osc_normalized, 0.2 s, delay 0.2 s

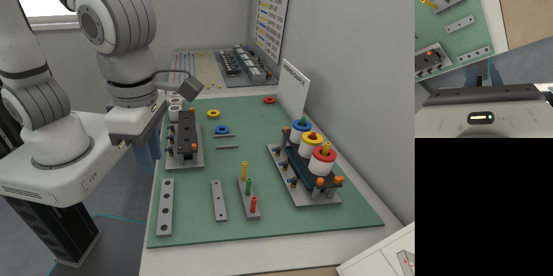R 429 -119 1037, -1 0 -100, 6 -100 0, 28. Base. Camera 606 -381 1302, -21 78 -59, 97 24 -3

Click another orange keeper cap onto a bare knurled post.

[-0.001, -0.006, 0.003, 0.000, 0.000, 0.000, 0.50, 0.072, -0.032, 0.151]
